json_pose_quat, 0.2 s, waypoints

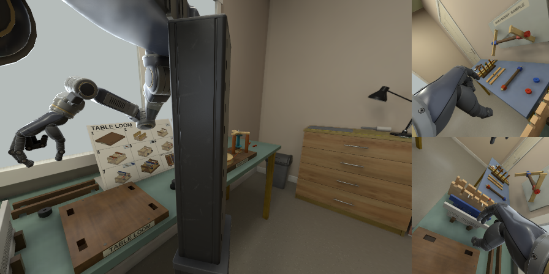R 361 6 281, -1 2 -100, 56 83 1, 42, tips 15 18 124, 23 75 125, 6 75 125, -10 41 66, -21 39 59. L 461 341 412, 39 13 -91, -76 -51 -40, 57, tips 15 2 124, 15 -96 125, 6 -44 74, -10 -40 66, -22 -39 60. Base. Camera -180 308 438, 20 -95 -21, -98 -21 0
{"right": {"position": [0.361, 0.006, 0.281], "rotation": [0.009, -0.290, -0.957, -0.005], "gripper": 0.042, "thumb": [0.015, 0.018, 0.124], "index": [0.023, 0.075, 0.125], "middle": [0.006, 0.075, 0.125], "ring": [-0.010, 0.041, 0.066], "little": [-0.021, 0.039, 0.059]}, "left": {"position": [0.461, 0.341, 0.412], "rotation": [0.154, -0.857, 0.471, -0.143], "gripper": 0.057, "thumb": [0.015, 0.002, 0.124], "index": [0.015, -0.096, 0.125], "middle": [0.006, -0.044, 0.074], "ring": [-0.010, -0.040, 0.066], "little": [-0.022, -0.039, 0.060]}, "base": [0.000, 0.000, 0.000]}

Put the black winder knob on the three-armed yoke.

{"right": {"position": [0.361, 0.005, 0.280], "rotation": [0.009, -0.290, -0.957, -0.006], "ring": [-0.010, 0.041, 0.065]}, "left": {"position": [0.462, 0.340, 0.412], "rotation": [0.155, -0.857, 0.471, -0.142], "thumb": [0.015, 0.002, 0.125]}, "base": [0.004, 0.014, 0.008]}
